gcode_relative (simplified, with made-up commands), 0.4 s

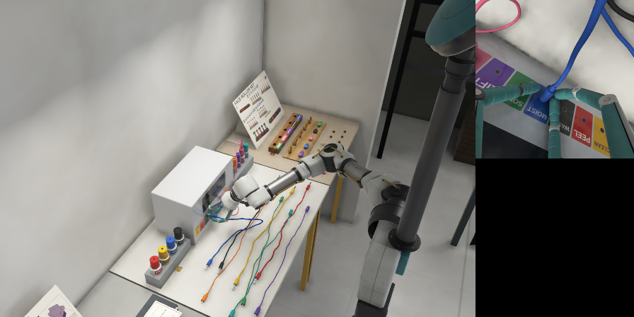R 747 -196 919, 54 4 -84, -8 100 0, 17, tips 0 -31 198, 6 3 200, -6 3 199. Base. Camera -9 978 2341, 37 -69 -62, -88 -47 0

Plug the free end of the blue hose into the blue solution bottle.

G91 G1 X-24.6 Y4.9 Z32.0 A0.0 B0.1 C3.0 S17.0
M100 (thumb) 0.0 -1.2 1.0
